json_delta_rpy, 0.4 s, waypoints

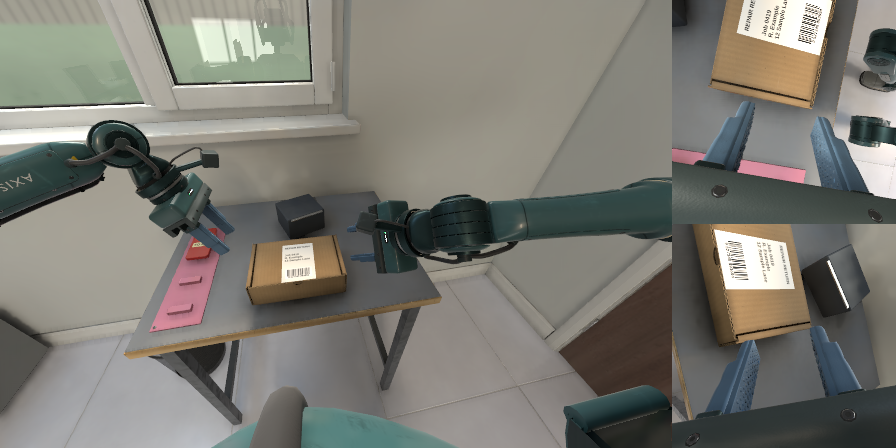R 440 -116 877, 64 42 -64, 71 -1 70, 44. L 495 137 884, 1 -42 -91, -100 1 -2, 49. Base. Camera 114 -16 1189, 77 -14 -62, -18 -98 0

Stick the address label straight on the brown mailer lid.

{"done": true}
